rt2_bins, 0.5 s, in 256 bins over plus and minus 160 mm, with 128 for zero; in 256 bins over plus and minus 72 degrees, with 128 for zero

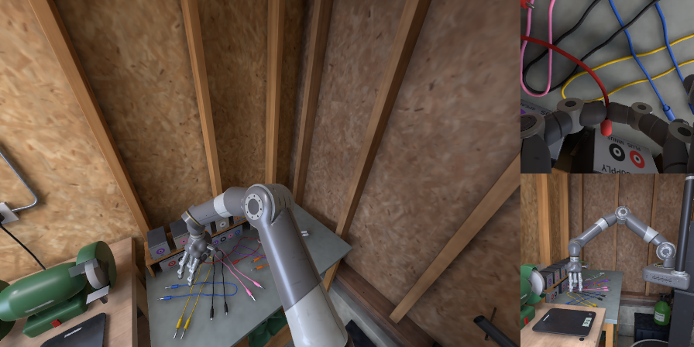R 565 366 76, -2 7 -100, -81 59 5, 0, tips 0 -13 157, 30 95 177, 0 9 159, -30 95 176. Base. Camera 30 147 846, 86 -9 -49, -11 -99 0

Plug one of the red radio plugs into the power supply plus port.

0 103 204 117 134 126 88 254 128 128 128 128 128 128 128 128 128 128 128 128 128 128 128
